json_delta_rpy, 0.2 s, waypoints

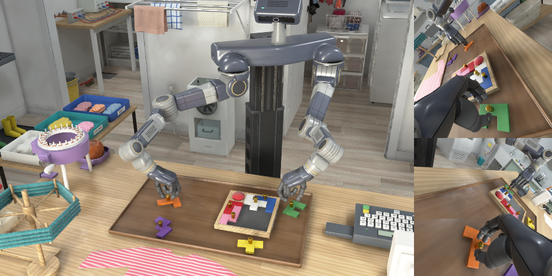R 372 -548 39, 0 0 -100, 18 98 0, 20, tips 15 29 124, 24 63 126, 7 64 125, -10 40 66, -22 39 60. L 527 -117 55, 0 0 -100, 35 94 0, 28, tips 15 -25 125, 23 -68 125, 6 -68 125, -10 -40 66, -21 -39 59. Base. Camera 1776 -676 999, -87 18 -46, 21 98 -3

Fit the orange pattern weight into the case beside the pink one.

{"right": {"position": {"x": -0.2, "y": -0.9, "z": -8.1}, "grip": 0.12, "thumb": {"thumb_x": 0.0, "thumb_y": 4.0, "thumb_z": 0.0}, "index": {"index_x": 0.0, "index_y": -6.0, "index_z": 0.0}, "middle": {"middle_x": 0.0, "middle_y": -5.0, "middle_z": 0.0}, "ring": {"ring_x": -0.1, "ring_y": 0.2, "ring_z": 0.0}, "little": {"little_x": 0.2, "little_y": 0.0, "little_z": 0.1}}, "left": {"position": {"x": 0.1, "y": 0.0, "z": 0.2}, "grip": 0.30, "thumb": {"thumb_x": 0.0, "thumb_y": 0.3, "thumb_z": 0.0}, "index": {"index_x": 0.0, "index_y": -0.2, "index_z": 0.0}, "middle": {"middle_x": 0.0, "middle_y": -0.2, "middle_z": 0.1}, "ring": {"ring_x": 0.0, "ring_y": 0.0, "ring_z": -0.1}, "little": {"little_x": 0.2, "little_y": -0.2, "little_z": 0.0}}, "base": {"forward": -0.1, "left": 0.3, "turn_left": 0.0}}
